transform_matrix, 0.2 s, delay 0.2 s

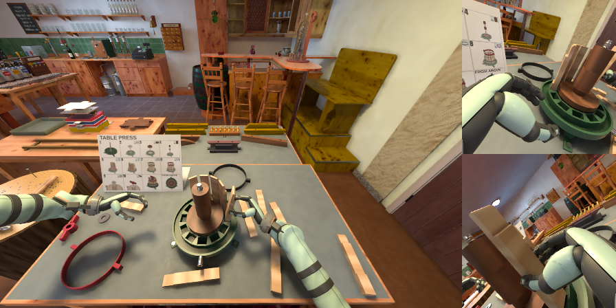R 436 -3 153, 1 100 -1, 99 -1 10, 25, tips 13 17 104, 20 55 106, 5 55 105. L 422 323 143, -35 -81 -47, -92 39 2, 42, tips 13 -12 104, 20 -67 105, 6 -67 105. Base. Head 0 32. Camera 123 1 631, 79 0 -62, 0 -100 0
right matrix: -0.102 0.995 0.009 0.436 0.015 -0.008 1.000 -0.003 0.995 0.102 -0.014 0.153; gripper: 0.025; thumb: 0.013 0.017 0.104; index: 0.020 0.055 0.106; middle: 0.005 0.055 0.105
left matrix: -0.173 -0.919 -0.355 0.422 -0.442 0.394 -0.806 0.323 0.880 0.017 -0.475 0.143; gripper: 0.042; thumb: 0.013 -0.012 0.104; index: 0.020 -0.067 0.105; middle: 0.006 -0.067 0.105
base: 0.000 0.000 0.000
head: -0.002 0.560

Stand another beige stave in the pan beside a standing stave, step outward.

right matrix: -0.106 0.994 0.022 0.438 0.001 -0.022 1.000 -0.001 0.994 0.106 0.002 0.153; gripper: 0.010; thumb: 0.015 0.034 0.100; index: 0.019 0.046 0.103; middle: 0.005 0.049 0.102
left matrix: -0.174 -0.919 -0.354 0.422 -0.443 0.394 -0.805 0.323 0.879 0.017 -0.476 0.143; gripper: 0.043; thumb: 0.013 -0.011 0.104
head: -0.005 0.560
